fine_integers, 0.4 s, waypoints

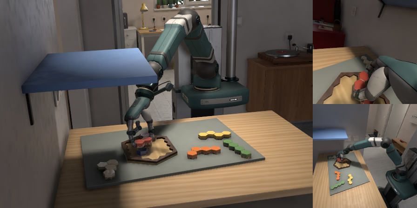R 634 -399 69, 29 16 -94, 49 -87 0, 38, tips 15 11 124, 15 83 125, 6 45 64. Base. Camera 1664 -515 531, -94 15 -31, 17 98 -4
63381,-39863,6904,-29209,-7583,-4969,3754,1543,1108,12440,1509,8259,12535,622,4464,6361,0,0,0

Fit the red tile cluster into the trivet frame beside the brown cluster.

66506,-36060,6003,-28784,-8807,-4719,2230,1748,3597,12042,1726,5785,12139,623,4473,6363,2,0,0
